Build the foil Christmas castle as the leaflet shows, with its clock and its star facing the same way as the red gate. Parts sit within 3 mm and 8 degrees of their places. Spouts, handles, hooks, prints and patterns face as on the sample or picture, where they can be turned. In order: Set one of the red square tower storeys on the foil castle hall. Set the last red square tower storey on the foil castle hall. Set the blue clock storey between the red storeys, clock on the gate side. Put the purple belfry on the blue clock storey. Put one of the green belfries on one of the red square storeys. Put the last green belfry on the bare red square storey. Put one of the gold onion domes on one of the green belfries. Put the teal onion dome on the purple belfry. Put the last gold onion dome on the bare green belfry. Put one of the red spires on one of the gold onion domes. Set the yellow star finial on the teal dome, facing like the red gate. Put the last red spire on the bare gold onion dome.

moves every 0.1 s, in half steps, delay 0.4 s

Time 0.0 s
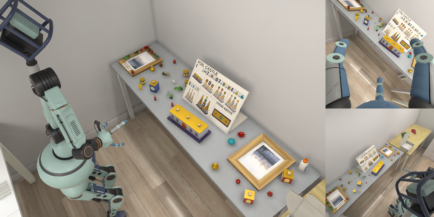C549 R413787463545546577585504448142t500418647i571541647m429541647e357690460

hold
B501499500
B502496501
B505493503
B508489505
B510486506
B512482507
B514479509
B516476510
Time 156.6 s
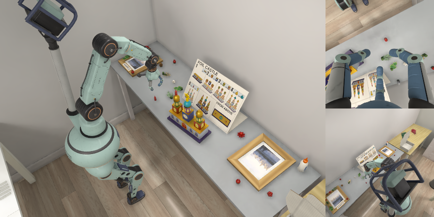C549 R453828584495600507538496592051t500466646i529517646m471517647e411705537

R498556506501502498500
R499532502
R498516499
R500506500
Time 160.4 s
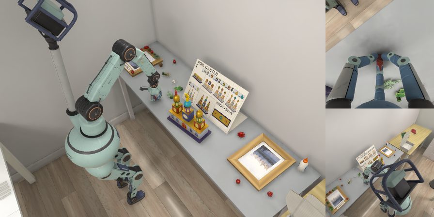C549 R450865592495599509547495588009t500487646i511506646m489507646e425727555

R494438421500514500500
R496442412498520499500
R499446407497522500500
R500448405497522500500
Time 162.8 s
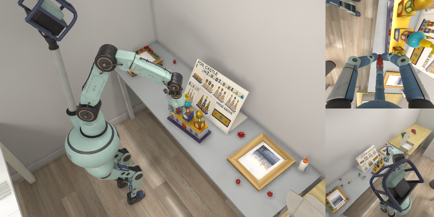C549 R499799500502600507598496520009t500487646i511506646m489507646e419701505

R565514543498508499500
R544526528500504497500
R521526512
R505518503
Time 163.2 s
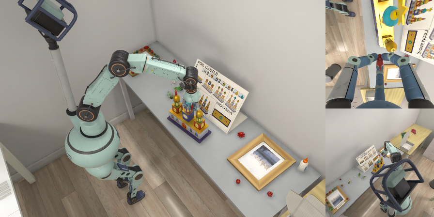C549 R519796507503600506600497507009t500487646i511506646m489507646e433712506

hold
hold
R500500500
hold
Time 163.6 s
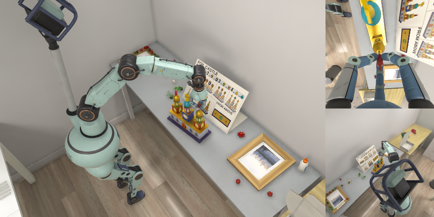C549 R525801510503600505600496505009t500487646i511506646m489507646e438718507

R500502500
R500508500
R499516502499500502500
R499516502
R502514501
R500512500
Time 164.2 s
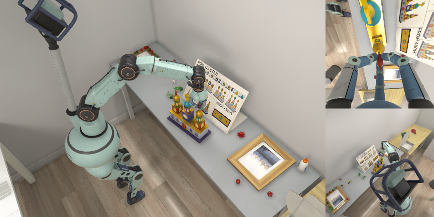C549 R525801510504600506600496505009t500487646i511506646m489507646e438718507

R500512500
R500514500
R500518500
R502520501i481488487
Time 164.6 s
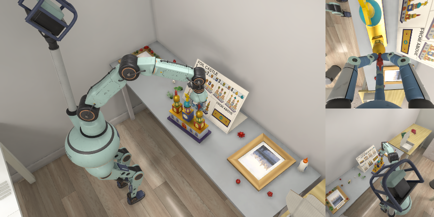C549 R525804511503600505600497505009t500487646i511506646m489507646e439719507

R502522501
hold
hold
hold
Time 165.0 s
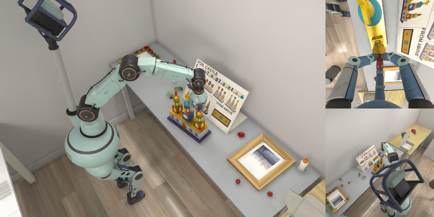C549 R525806511504600505600496505009t500487646i511506646m489507646e439719507

R500506500t500512494i485491491m515491491
R500500500500500500500t500504498i495497497m505497497
R502500501t500499500i501500500m499500500
R502500501t500497500i502501500m498501500
R500496500t500495500i504502500m496502500
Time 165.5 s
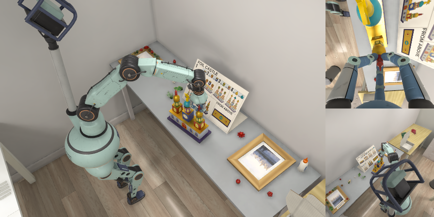C549 R525807511503600505600496505009t500487646i511506646m489507646e440720507

R500490500t500483500i515509500m485509500
R500476500t500473500i524515500m475514500
R501462496t500479500i520512500m480512500
R504460481m488507500
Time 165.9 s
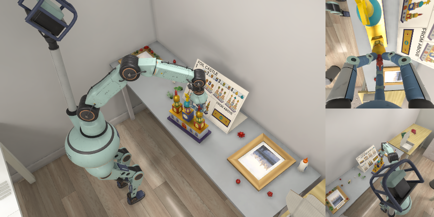C549 R525807511504600505600496505016t500483646i514507646m486508646e439719507

R509464462500504500500
R517472437500508500500
R523476414500512500500
R527482402500514500500
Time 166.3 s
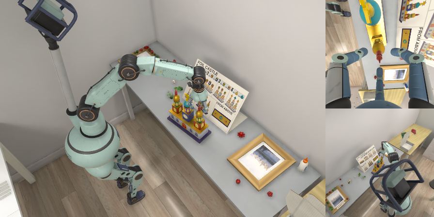C549 R525800509504600505600496505067t500458647i536520646m464521646e438718507

R528488397500514500500
R527490395500514500500
R526492399498512499500
R522496416498510499500
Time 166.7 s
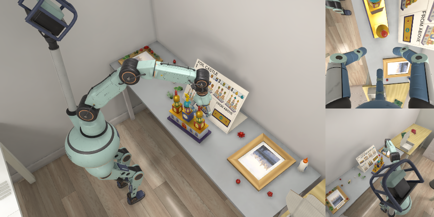C549 R530794492504600505600496497069t500457647i537521646m463522646e442722499

R517498437500508500500
R513498460
R506500480
R503500492
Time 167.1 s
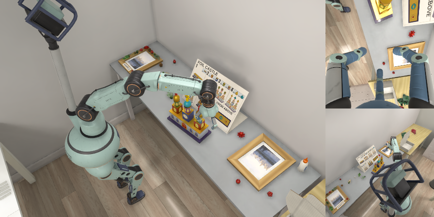C549 R536792471505600504599496488069t500457647i537521646m463522646e448733487

hold
hold
hold
hold
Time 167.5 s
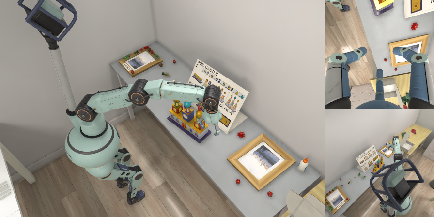C549 R538792465505600505599496486069t500457647i537521646m463522646e451739483

hold
hold
hold
hold
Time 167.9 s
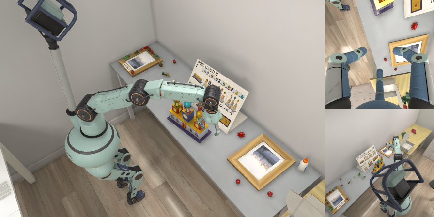C549 R538792465505600504599496486069t500457647i537521646m463522646e451739483

hold
hold
hold
hold
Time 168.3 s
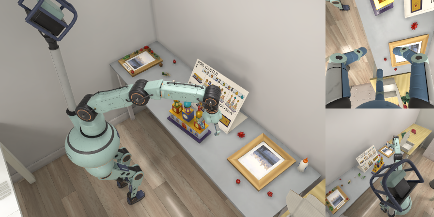C549 R538792465505600504599496486069t500457647i537521646m463522646e451739483

done
